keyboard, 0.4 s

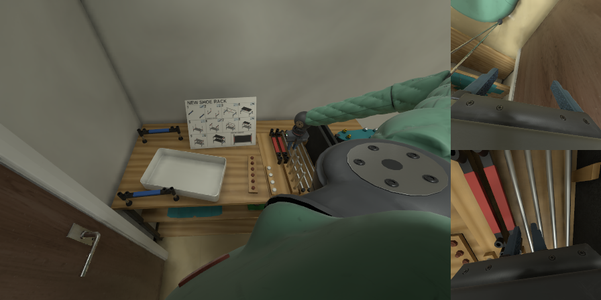R 387 776 671, 0 100 0, 100 0 4, 22. L -302 956 -183, -25 87 42, -90 -5 -44, 110. Base. Head -38 50. Camera 1652, 0 77 64, 100 0 0

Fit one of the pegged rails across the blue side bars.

R> a1 f18 w1
